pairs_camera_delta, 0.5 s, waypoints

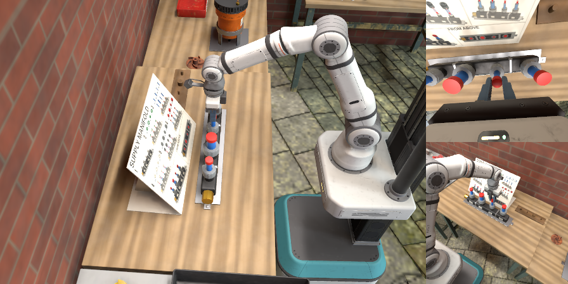R 1 -98 1509, -1 62 78, 7 -78 62, 22. Base. Camera 1276, 1 -63 -78

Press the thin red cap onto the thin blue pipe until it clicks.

position x=+0 y=+11 z=+13 rotation rx=-0.1 ry=+0.3 rz=-0.3 grip=-9 | base forward=+0 left=+0 turn_left=+0.0
